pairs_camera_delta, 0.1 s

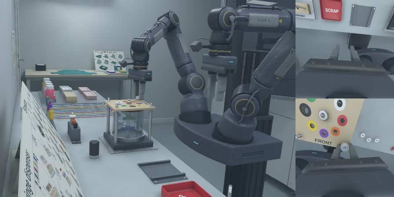R -39 -10 1296, -5 98 19, -66 -18 73, 26. L 204 -8 880, -5 98 19, -39 -20 90, 34. Base. Camera 432, 5 -98 -19

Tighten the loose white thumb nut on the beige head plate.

R: position x=+0 y=+0 z=+0 rotation rx=-1.2 ry=+24.5 rz=+4.8 grip=-26 | L: position x=+0 y=+0 z=+0 rotation rx=+0.0 ry=+0.0 rz=+0.1 | base forward=+0 left=+0 turn_left=+0.0
